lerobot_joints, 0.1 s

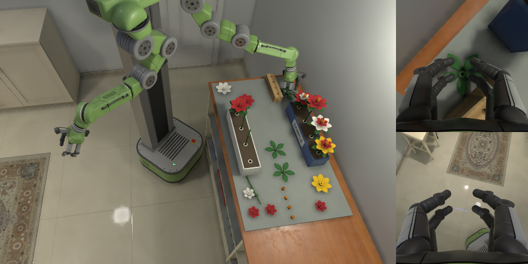R joints 96 -57 96 61 6 -78 138, -27 -631 215, -31 -54 -78, -87 50 0, 40, tips 18 -28 146, 18 28 147, -18 28 147, -18 -28 147. L joints 31 32 25 21 33 -74 73, 633 475 55, 34 -2 -94, -4 -100 0, 28, tips 18 22 147, 18 -22 147, -18 -22 147, -18 22 147. Torso joints 842. Base. Camera 791 -777 1314, -30 44 -85, 81 58 2
{"right_j1.pos": 95.7, "right_j2.pos": -56.6, "right_j3.pos": 96.3, "right_j4.pos": 61.3, "right_j5.pos": 5.8, "right_j6.pos": -78.1, "right_j7.pos": 138.4, "right_grip.pos": 32, "right_thumb_x.pos": 18.4, "right_thumb_y.pos": -27.6, "right_thumb_z.pos": 146.3, "right_index_x.pos": 18.4, "right_index_y.pos": 28.2, "right_index_z.pos": 146.6, "right_middle_x.pos": -18.4, "right_middle_y.pos": 28.2, "right_middle_z.pos": 146.6, "right_ring_x.pos": -18.4, "right_ring_y.pos": -28.2, "right_ring_z.pos": 146.6, "left_j1.pos": 31.1, "left_j2.pos": 32.3, "left_j3.pos": 25.5, "left_j4.pos": 21.2, "left_j5.pos": 32.9, "left_j6.pos": -73.8, "left_j7.pos": 73.1, "left_grip.pos": 22, "left_thumb_x.pos": 18.3, "left_thumb_y.pos": 21.7, "left_thumb_z.pos": 146.8, "left_index_x.pos": 18.4, "left_index_y.pos": -21.9, "left_index_z.pos": 146.7, "left_middle_x.pos": -18.4, "left_middle_y.pos": -22.1, "left_middle_z.pos": 146.6, "left_ring_x.pos": -18.4, "left_ring_y.pos": 21.8, "left_ring_z.pos": 146.7, "t1.pos": 841.9, "forward.pos": 0.0, "left.pos": 0.0, "turn_left.pos": 0.0}

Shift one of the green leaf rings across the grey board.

{"right_j1.pos": 95.8, "right_j2.pos": -56.5, "right_j3.pos": 96.2, "right_j4.pos": 61.3, "right_j5.pos": 5.8, "right_j6.pos": -78.1, "right_j7.pos": 138.3, "right_grip.pos": 32, "right_thumb_x.pos": 18.4, "right_thumb_y.pos": -27.7, "right_thumb_z.pos": 146.3, "right_index_x.pos": 18.4, "right_index_y.pos": 28.4, "right_index_z.pos": 146.7, "right_middle_x.pos": -18.4, "right_middle_y.pos": 28.4, "right_middle_z.pos": 146.7, "right_ring_x.pos": -18.4, "right_ring_y.pos": -28.4, "right_ring_z.pos": 146.7, "left_j1.pos": 31.0, "left_j2.pos": 32.4, "left_j3.pos": 24.9, "left_j4.pos": 21.2, "left_j5.pos": 32.4, "left_j6.pos": -72.8, "left_j7.pos": 72.8, "left_grip.pos": 22, "left_thumb_x.pos": 18.3, "left_thumb_y.pos": 21.6, "left_thumb_z.pos": 146.8, "left_index_x.pos": 18.4, "left_index_y.pos": -22.0, "left_index_z.pos": 146.6, "left_middle_x.pos": -18.4, "left_middle_y.pos": -21.4, "left_middle_z.pos": 146.6, "left_ring_x.pos": -18.4, "left_ring_y.pos": 22.3, "left_ring_z.pos": 146.7, "t1.pos": 841.9, "forward.pos": 0.0, "left.pos": -0.2, "turn_left.pos": 0.0}
